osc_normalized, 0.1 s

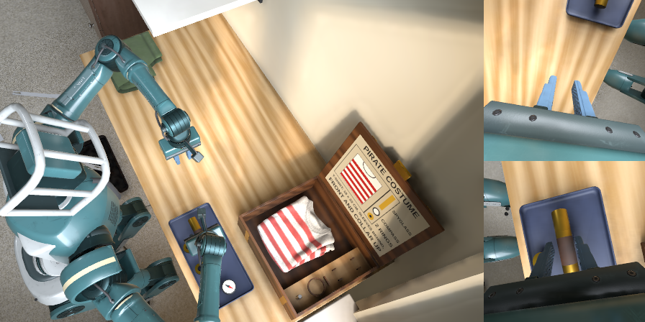R 328 -179 32, 0 46 -89, 100 0 0, 37. L 381 28 163, 1 0 -100, -100 1 -1, 28. Base. Camera 221 -516 1284, 25 36 -90, 87 -48 5

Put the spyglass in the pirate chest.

[-0.001, 0.004, -0.014, 0.000, 0.000, 0.000, 0.33, 0.000, 0.000, 0.000, 0.000, 0.000, 0.000, 0.49, 0.000, 0.000, 0.000]
